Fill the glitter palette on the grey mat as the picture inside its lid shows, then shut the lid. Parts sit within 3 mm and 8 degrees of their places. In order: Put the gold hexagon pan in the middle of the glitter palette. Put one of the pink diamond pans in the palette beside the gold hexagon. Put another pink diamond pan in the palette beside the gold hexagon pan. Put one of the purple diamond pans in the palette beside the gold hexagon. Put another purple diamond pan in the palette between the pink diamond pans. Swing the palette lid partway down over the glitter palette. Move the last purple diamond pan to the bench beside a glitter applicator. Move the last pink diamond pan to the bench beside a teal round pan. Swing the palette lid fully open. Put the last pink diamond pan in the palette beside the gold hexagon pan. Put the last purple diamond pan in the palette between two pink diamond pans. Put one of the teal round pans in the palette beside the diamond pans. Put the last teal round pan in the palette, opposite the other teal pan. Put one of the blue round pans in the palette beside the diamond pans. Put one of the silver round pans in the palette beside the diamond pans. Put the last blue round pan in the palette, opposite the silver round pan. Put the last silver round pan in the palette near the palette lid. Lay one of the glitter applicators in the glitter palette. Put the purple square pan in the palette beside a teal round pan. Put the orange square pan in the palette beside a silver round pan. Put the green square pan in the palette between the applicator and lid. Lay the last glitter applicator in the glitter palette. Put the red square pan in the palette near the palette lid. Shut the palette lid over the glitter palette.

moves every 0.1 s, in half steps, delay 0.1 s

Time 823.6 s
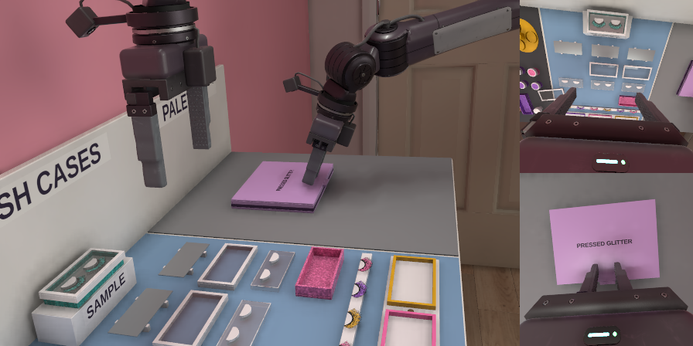C520 R516594487467594510528500596029e621521490 L475550391500600500529500596110e499452328

hold
R502498500
R508476499500500498540
R533444490500500502540
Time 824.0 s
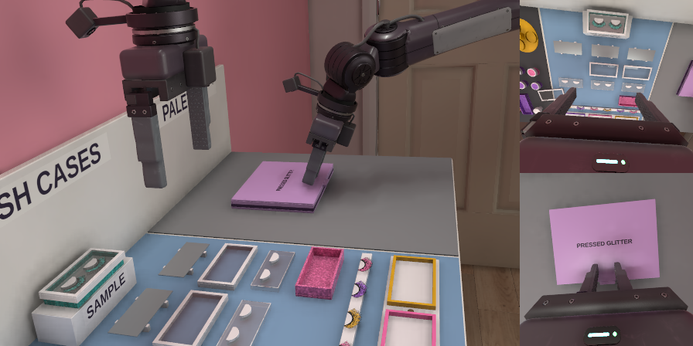C520 R516594487467594510528500596029e621521490 L474551391500600500529500596110e499452329

R564422479501500504540
R583416475501500504540
R584422477503500504540
R560446484502500502540
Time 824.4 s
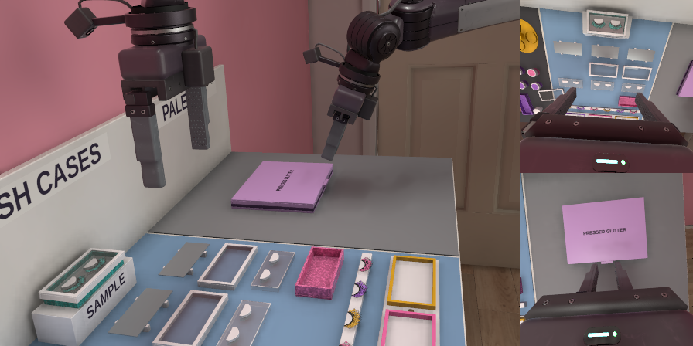C520 R527580484465593510528501596037e634516488 L475550391500600500529500596110e499452328

R533472492500500502540
R514490496500500500540
R504498499500500500540
R502498498500500500540
